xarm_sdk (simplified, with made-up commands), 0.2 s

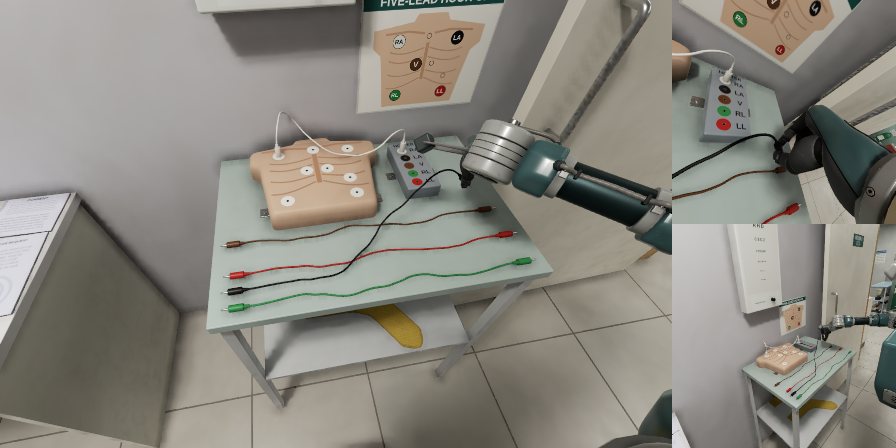R 565 -366 92, 16 -16 -97, 84 -50 22, 2, tips 15 34 124, 16 57 126, 6 44 66, -10 42 59, -22 40 53. Base. Head -10 50. Camera 128 -18 529, 63 -11 -77, -17 -99 0
arm.set_servo_cartesian([565.0, -366.3, 91.5, 167.2, 2.9, 58.6])
arm.set_gripper_position(15)
arm.move_thumb(15.1, 34.1, 124.4)
arm.move_index(16.0, 57.5, 126.1)
arm.move_middle(6.3, 44.0, 66.2)
arm.move_ring(-10.2, 41.6, 58.7)
arm.move_little(-21.7, 40.4, 53.4)
base.move(0.0, 0.0, 0.0)
head.move(-9.9, 50.0)

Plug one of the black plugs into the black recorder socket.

arm.set_servo_cartesian([595.9, -350.2, 97.8, 167.7, -10.1, 52.0])
arm.set_gripper_position(0)
arm.move_thumb(15.1, 40.0, 123.1)
arm.move_index(17.0, 51.5, 124.1)
arm.move_middle(6.3, 44.1, 67.0)
arm.move_ring(-10.2, 41.6, 59.6)
arm.move_little(-20.7, 40.1, 52.8)
